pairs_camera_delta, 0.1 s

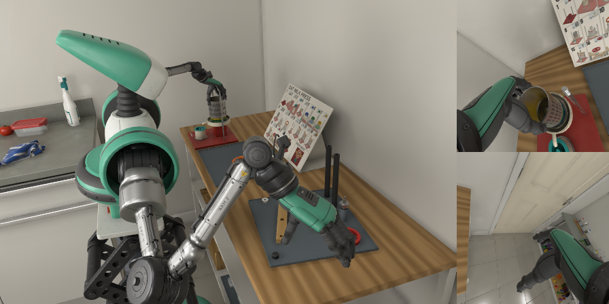R 166 179 713, 8 89 44, 91 12 -39, 96, tips 15 -12 123, 21 106 124, 4 106 125, -13 107 122, -28 104 102. L -61 -265 1918, 8 89 45, -77 34 -53, 83, tips 15 0 124, 21 -98 126, 4 -98 125, -12 -92 122, -27 -94 107. Base. Camera 816, -8 -89 -44

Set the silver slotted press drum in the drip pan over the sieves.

R: position x=+0 y=+0 z=+0 | L: position x=+0 y=+5 z=+2 grip=-15 thumb thumb_x=+0 thumb_y=-21 thumb_z=+0 index index_x=-1 index_y=+11 index_z=+2 middle middle_x=+0 middle_y=+7 middle_z=+0 ring ring_x=+0 ring_y=+2 ring_z=+0 little little_x=-1 little_y=+0 little_z=+0
